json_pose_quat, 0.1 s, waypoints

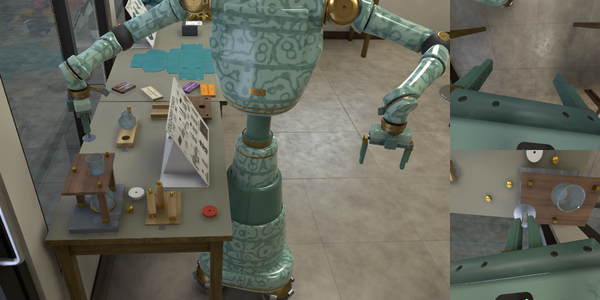R 366 -540 290, -1 1 -100, 84 55 0, 11. L 330 420 292, 0 0 -100, 0 100 0, 110. Base. Camera 1439 136 1051, -80 -15 -58, -20 98 3
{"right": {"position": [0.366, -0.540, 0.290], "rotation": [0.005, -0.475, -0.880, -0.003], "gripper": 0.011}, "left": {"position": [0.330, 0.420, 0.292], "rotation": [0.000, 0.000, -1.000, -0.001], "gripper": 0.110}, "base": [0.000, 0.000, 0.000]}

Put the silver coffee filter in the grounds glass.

{"right": {"position": [0.426, -0.512, 0.318], "rotation": [0.003, -0.507, -0.862, -0.004], "gripper": 0.000}, "left": {"position": [0.331, 0.420, 0.291], "rotation": [0.000, 0.000, -1.000, 0.000]}}
